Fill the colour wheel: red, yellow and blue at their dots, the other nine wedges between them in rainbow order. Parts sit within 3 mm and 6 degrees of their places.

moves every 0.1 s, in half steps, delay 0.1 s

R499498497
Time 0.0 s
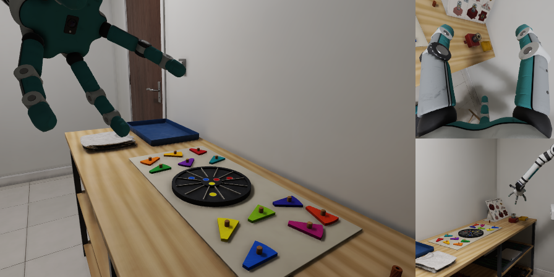C516 R480501314576549457452497412158t500410647i585472647m553573647r447573647l415472647e376401293

R500502504508504498500t500504500i496501500m498497500r502497500l504501500
R499508518520510497500t500507500i493502500m496494500r504494500l507502500
R497518537537518495500t500510500i491503500m494492500r506492500l509503500
R495526554551528494500t500510500i491503500m494492500r506492500l509503500
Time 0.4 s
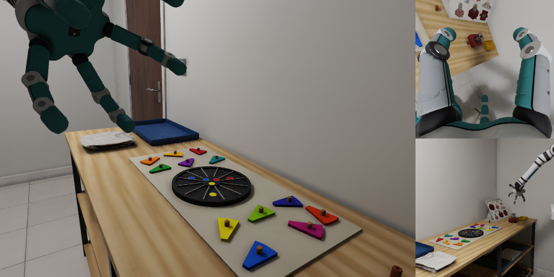C516 R480503317575552459448507415152t500416647i580474647m549568647r451568647l420474647e376401294

R491530566558534494500t500508500i491503500m494492500r506492500l509503500
R489532574563538494500t500506500i490503500m494492500r506492500l510503500
R486532579565540495500t500505500i490504500m494491500r506491500l510504500
R485530581564540497500t500506500i490504500m494491500r506491500l510504500
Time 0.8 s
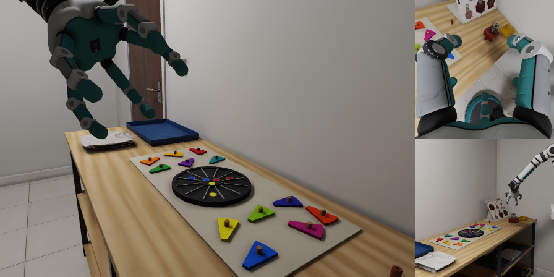C516 R478510333568565465430543443128t500427647i568478647m542558647r458558647l432478647e380403299

R481528583561542497500t500507500i490503500m494491500r506491500l510503500
R480526585560544499500t500507500i489503500m493491500r507491500l511503500
R476524588559546501500t500508500i489503500m493491500r507491500l511503500
R474524588558546503500t500508500i489504500m493491500r507491500l511504500
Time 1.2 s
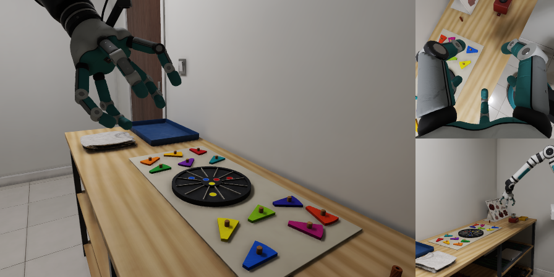C516 R474517352560576477421561493104t500435647i555482647m534547647r466547647l445482647e383405306

R473522590557546504500t500509500i489504500m493491500r507491500l511504500
R472520592556548506500t500508500i489504500m493491500r507491500l511504500
R467520592556550511500t500509500i489503500m493490500r507490500l511503500
R466518591553550511500t500510500i489503500m493490500r507490500l511503500
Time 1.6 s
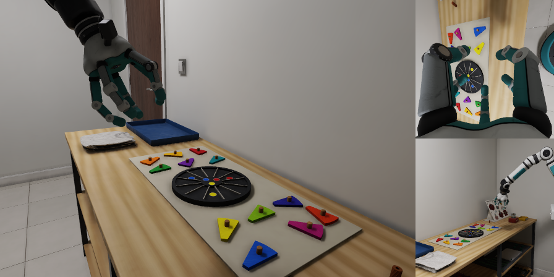C516 R468522373552585490427550546079t500446647i542486647m526536647r474536647l458486647e385408313

R465514592552550513500t500511500i489503500m493490500r507490500l511504500
R464512594551552515500t500511499i489504499m493491499r507491499l511504499
R462510593549552518500t500511499i489504499m495493499r505493499l511504499
R459508594548552520500t500511500i494502500m497495500r503495500l506502500
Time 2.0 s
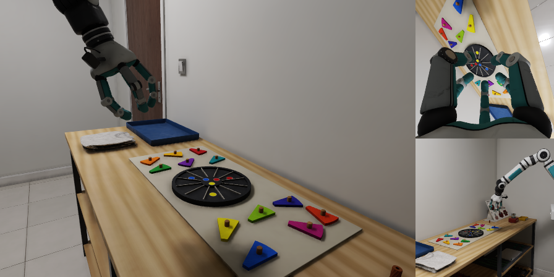C516 R460526395543590506450518585051t500460647i529490647m518524647r482524647l471491647e386412319

R456506592546552521500t500511500i495502500m497496500r503496500l505501500
R456502592544552524500t500511500i497501500m498497500r502497500l503501500
R454500591544554527500t500503499i494502498m496495498r504495498l506502498
R455500589544554529500t500510495i483506491m489485491r511485491l517506491
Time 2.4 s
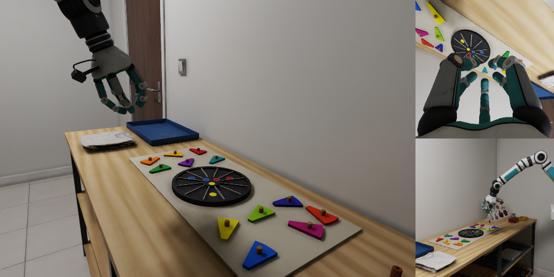C516 R450527417533592521488482598034t500473647i523493647m514520647r486520647l477492647e387416326

R451498587541552530500t500502500i501500500m500500501r500500501l499500500
R451496587539552533500t500504499i497501499m498497499r502497499l503501499
R453494581535548531500t500510496i489503494m493491494r507491494l511503494
R460492567530542528500t500499502i505498503m504505502r496505502l495498503
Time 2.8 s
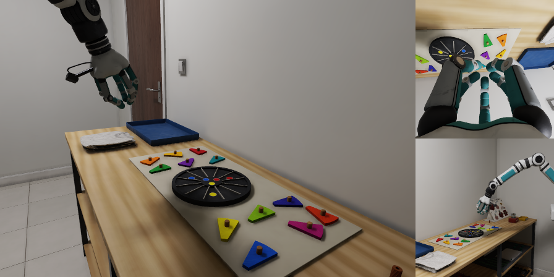C516 R440527437525590537533457584021t500478645i516495644m510513644r490513644l484495644e386420333

R468492549523532524500t500496503m506508504r494508504
R479494530516520516500i511497505l489497505
R489496517509510509500
hold
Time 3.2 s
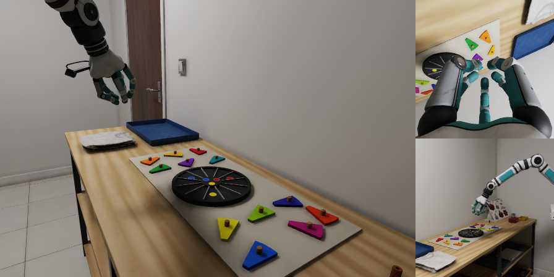C516 R433526448520587545556452567029t500477646i521493646m513518646r487518646l479493646e385423337

R499498497502500501500
hold
hold
B502502499
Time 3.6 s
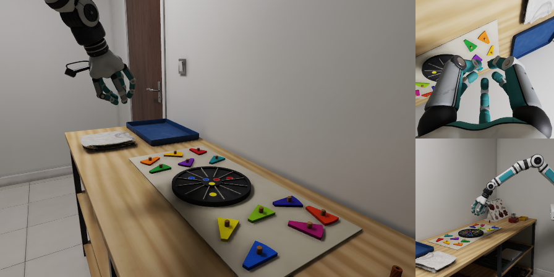C516 R433526448520587546557452567031t500477646i522493647m514519646r486519646l478493647e385423337

B508506495
B516512490
B524518485
B531523480
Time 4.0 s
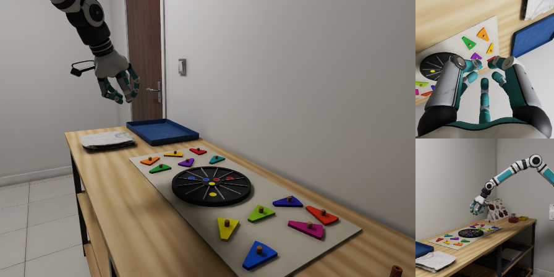C516 R437526452521587545558452565031t500477646i522493647m514519646r486519646l478493647e386423341

B538527476
B543531473
B546534470
B548535469
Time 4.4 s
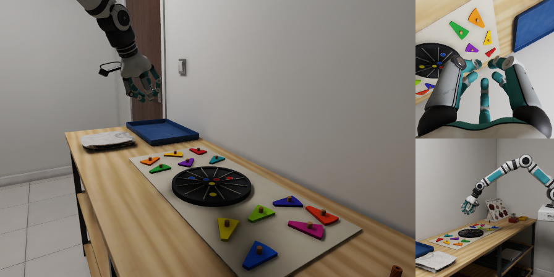C516 R453526466524587544563452561031t500477646i522493647m514519646r486519646l478493647e393423358

B550536469
B550536469
B548535469
B544532471
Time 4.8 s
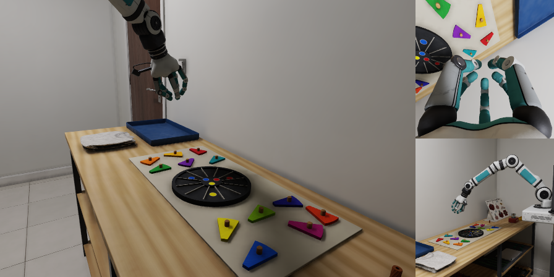C516 R474526482528587541569452555031t500477646i522493647m514519646r486519646l478493647e404423379

B540529474
B534525478
B528520482
B520515487
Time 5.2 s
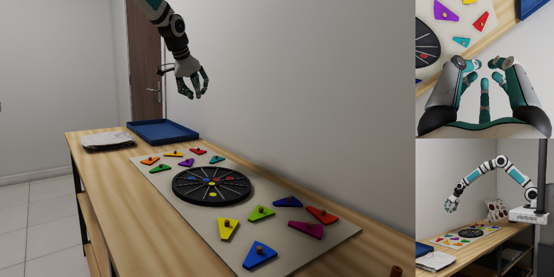C516 R492526492531587539573452549031t500477646i522493647m514519646r486519646l478493647e415423396

B512510492
hold
hold
hold
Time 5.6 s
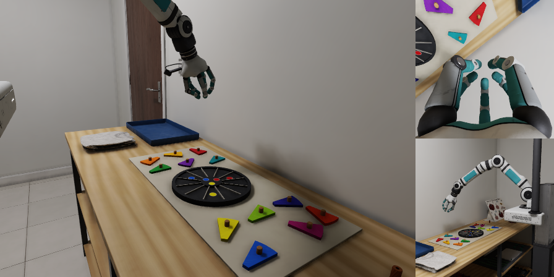C516 R497526495532587538573452548031t500477646i522493647m514519646r486519646l478493647e419423401

hold
hold
hold
hold
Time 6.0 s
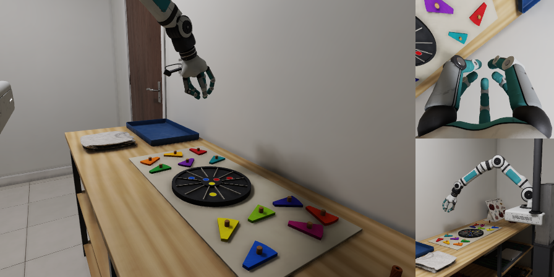C516 R497527495532587538574452548031t500477646i522493647m514519646r486519646l478493647e419423402

hold
hold
hold
hold
R498506498e502512502
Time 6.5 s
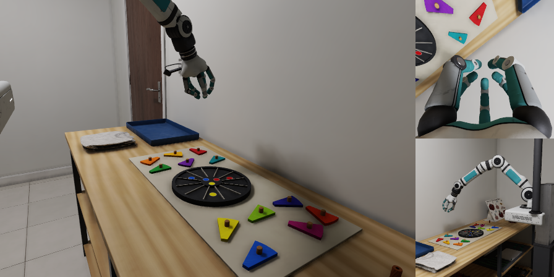C516 R497526495532587538573452548031t500477646i522493647m514519646r486519646l478493647e419423402

R498520498e502526502
R499536496e502538502
R501546496e503544503
R501548496e503546505
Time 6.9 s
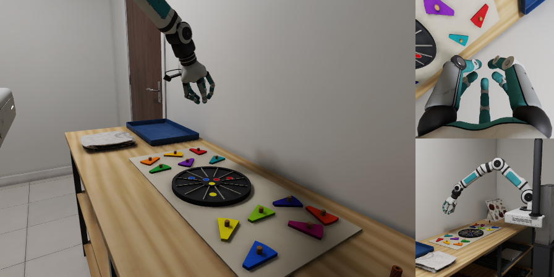C516 R497533495532587538573452548031t500477646i522493647m514519646r486519646l478493647e419428402

R498542498e502544502
R498540498e502544502
R498538498e502542502
R499536496e502540502
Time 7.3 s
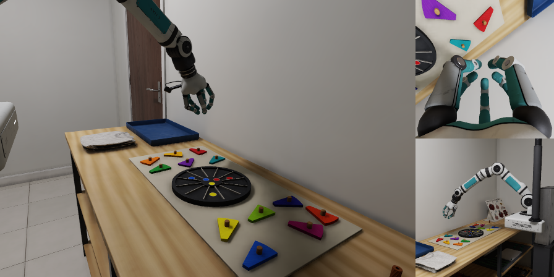C516 R497543495532587538573452548031t500477646i522493647m514519646r486519646l478493647e420437402

R499532496e500540500
R500536498e500542500
R500536498e502542502
R498530498e500538500
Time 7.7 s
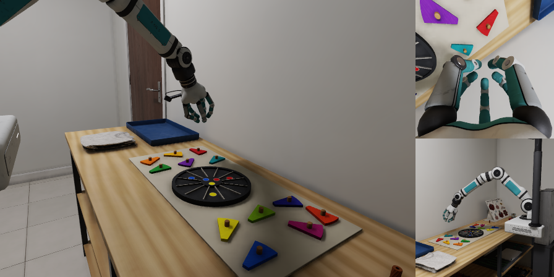C516 R497551495532587538573452548031t500477646i522493647m514519646r486519646l478493647e420446402

R499516496e497528497
hold
hold
hold
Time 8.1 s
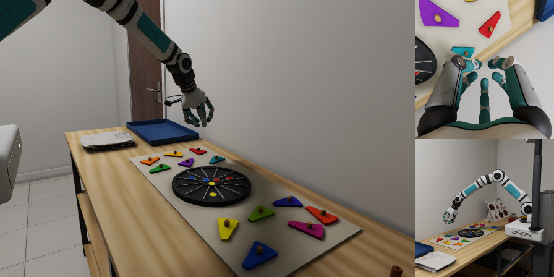C516 R497554495532587538573452548031t500477646i522493647m514519646r486519646l478493647e419451402

hold
hold
R496514516500500502500
R492534537499500504500
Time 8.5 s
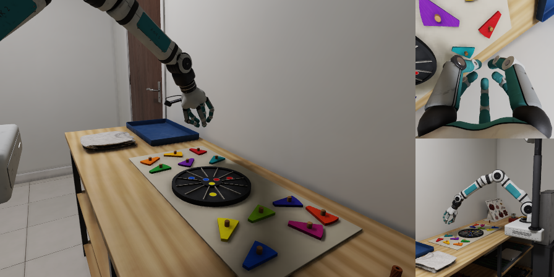C516 R497555495532587538574452548031t500477646i522493647m514519646r486519646l478493647e419451402

R489556559495504511500
R488568569490508518500
R490566561485508521500
R492554543481510520500
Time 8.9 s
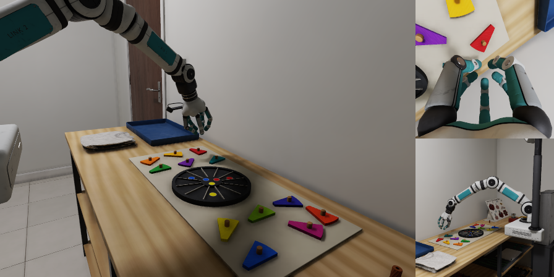C516 R494568508524592532580463548031t500477646i522493647m514519646r486519646l478493647e423464412

R493544531481512520500
R495540521481512518500
R500538510484510515500
R499536504490506508500
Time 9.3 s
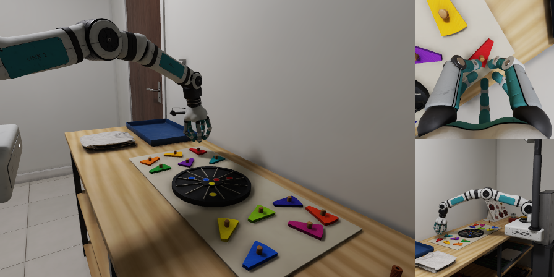C516 R493578515511598516588482545031t500477646i522493647m514519646r486519646l478493647e428487423

R498528500495502503500
R498514498
hold
hold
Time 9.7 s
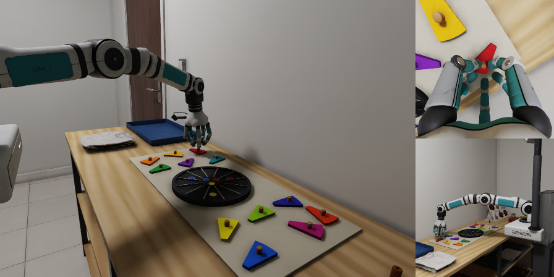C516 R493584515509599512589486544031t500477646i522493647m514519646r486519646l478493647e430498426

hold
hold
R499496496
R497494493
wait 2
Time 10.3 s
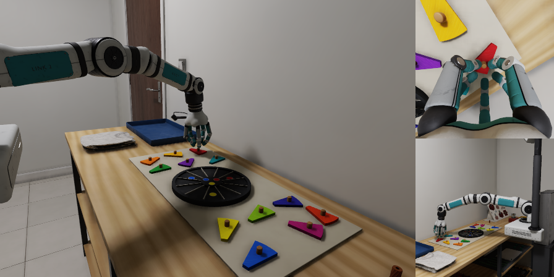C516 R493583515509599513589486544031t500477646i522493647m514519646r486519646l478493647e430497425

hold
R500512498t500502500i498501500m499498500r501498500l502501500
R500524498500500502500t500505500i495502500m497496500r503496500l505502500
R498526498
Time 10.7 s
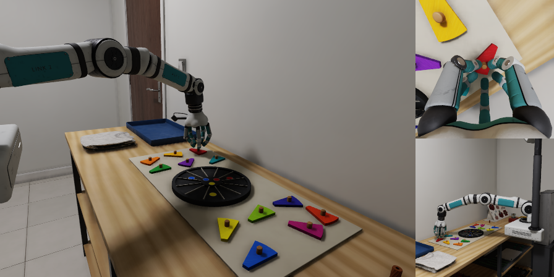C516 R493585515509599513589486544029t500478646i521493647m513518647r487518647l479493647e430498426

R498520498t500505500i495502500m497496500r503496500l505502500
R499510496t500505500i495502500m497496500r503496500l505502500
R499502496t500505500i495501500m497496500r503496500l505502500
Rt500505500i494501500m497496500r503496500l505502500
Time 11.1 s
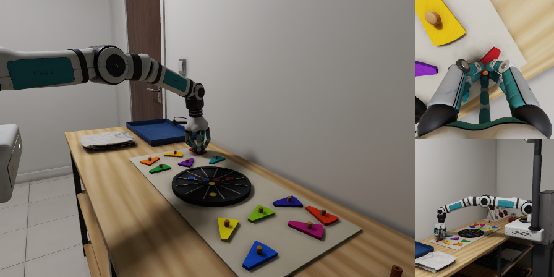C516 R493589515508599512589487544016t500485647i515495647m510513647r490513647l485495647e430502426

Rt500505500i494502500m497496500r503496500l506502500
Rt500505500i494502500m497495500r503495500l506502500
Rt500501500i497501499m499498499r501498499l503500499
Rt500504497i492502495m496494496r504494496l507502495
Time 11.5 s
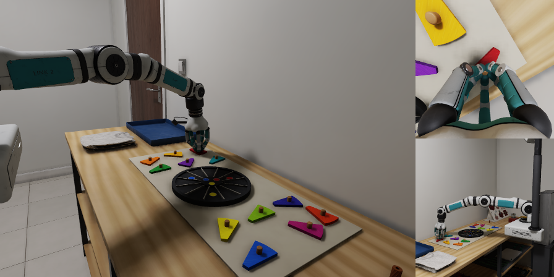C516 R493589515508599512589487544010t500488648i512496649m508511648r492511648l488497649e430502426

Rt500508495i488504492m493490493r507491493l512503492
Rt500509494i486505490m492489491r508489491l514504491
Ri486504491m492489492r508490492l513504492
R499494496i487504492m493490493r507491493l512504493
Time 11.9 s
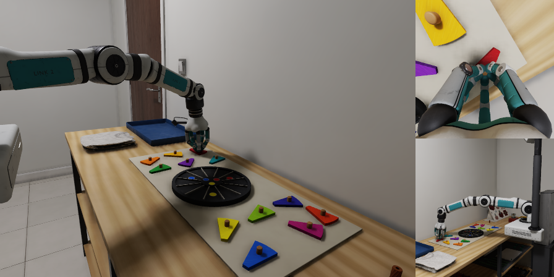C516 R493589515508599512589487544007t500489646i511496647m507510647r493510646l489497647e430502426

R499474494502500498500t500507496i489504493m494491494r506492494l511504493
R502454490505498495500t500506497i489504494m494492495r506492495l510503494
R505450485510492490500i490503494r505493495
R507460477515488487500m495493495l509503494
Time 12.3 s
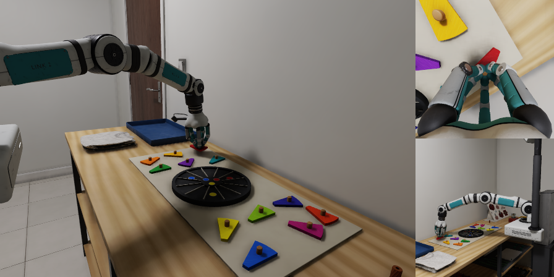C516 R494583514511598515588484545008t500489646i511496647m507510647r493510646l489497647e430495425

R509466471518486486500t500506497r505493496l509503495
R513468460519482480500t500505497i491503495
R520472449522476474500r505494496
R525474436519474469500
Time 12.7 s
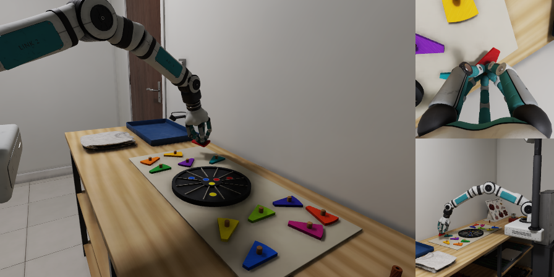C516 R497576508521593530578465552008t500489646i511496647m507510646r493510647l489497647e428475417

R530478429515472469500m495493496l509502495
R533482427509472469500
R533488425500474473500
R533492427495474478500
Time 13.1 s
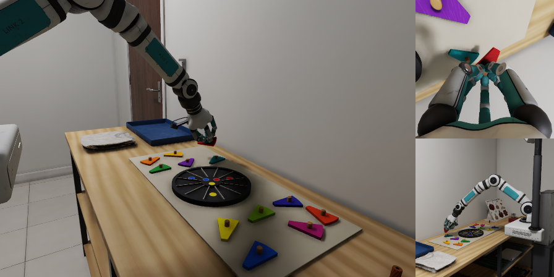C516 R503572493534583544556445562008t500488646i511496647m507510647r493510647l489497647e426460406

R536492422490472479500
R543494409482468480500
R547498400475462482500
R550502398469458491500
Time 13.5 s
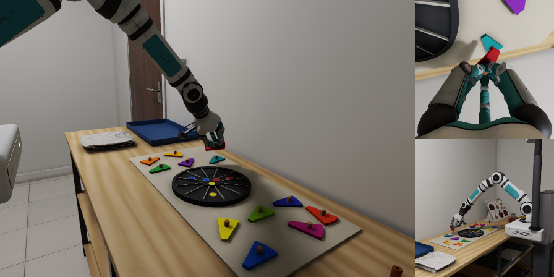C516 R512571475536582544532445577008t500488646i511496647m507510647r493510647l489497647e429455398

R548508404465458500500
R543512419465460511500
R536514432467462517500
R529516445471464520500
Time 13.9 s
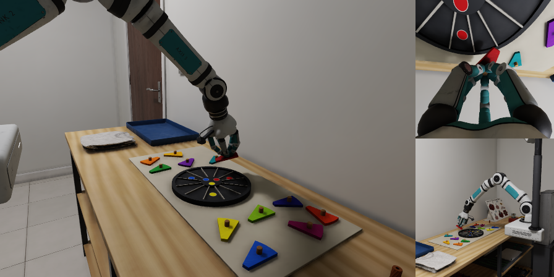C516 R521574456521592532506466594008t500488646i511496647m507510647r493510647l489497647e436457391

R524518456474468523500
R518522467479474522500
R511526478486480517500
R505528487492488510500
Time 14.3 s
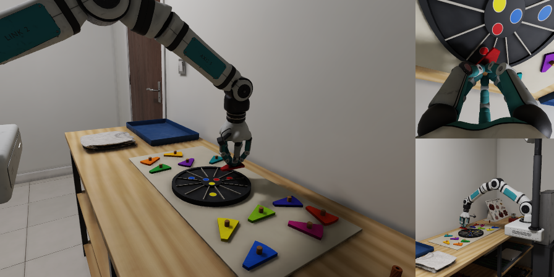C516 R525579447500598518488483598008t500488646i511496647m507510647r493510647l489497647e445468392

R502524492497496505500
R499514496
hold
hold
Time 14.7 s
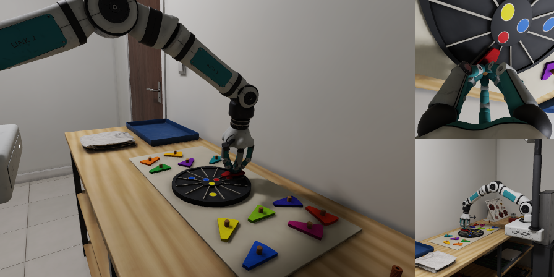C516 R526583446496599515485484598008t500488646i511496647m507510647r493510647l489497647e449475393

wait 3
R500498500
hold
hold
R498506498501500496500
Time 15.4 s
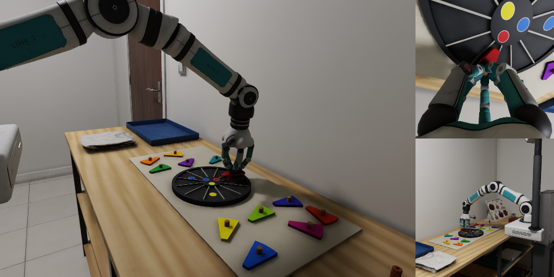C516 R526583446496599515486484598008t500488646i511496647m507510647r493510647l489497647e449475393

R497512497503502495500
R491510494
R488504489500502500500
R494504492494500507500
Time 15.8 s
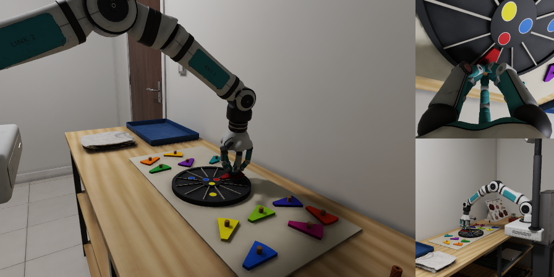C516 R525585446498599516486484598008t500488646i511496647m507510647r493510647l489497647e448474392

R500506498491500512500
R502506500493500511500r504493496l509503495
hold
hold
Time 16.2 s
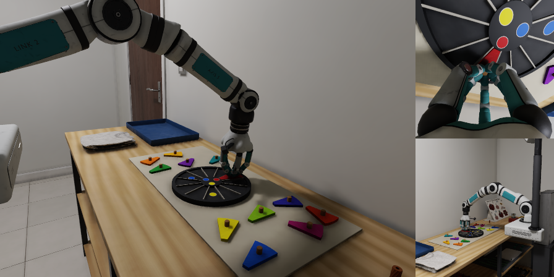C516 R525587445492599512487487598008t500489646i511496647m507510647r493510647l489497647e450478394

hold
Rt500504498i493502496m497495496r503495497l507502496
R500500500t500501499i498501499m499498499r501498499l502501499
Rt500499500i501500500m500501500r500501500l499500500
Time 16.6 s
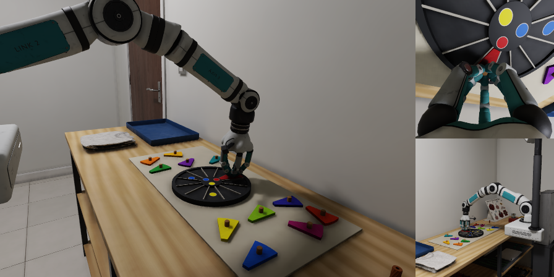C516 R525587445492599512487487598008t500488646i511496647m507510647r493510647l489497647e450478394

hold
Rt500499500m500501500r499501500l499500500
Ri501500500m501501500l499500500
R498500498t500497500i503499500m502502500r498502500l496499500
R498494498t500498500i502499499m501501500r499501500l497499500
R497474493501500496500t500494500i505498499m502503499r497503499l493498500
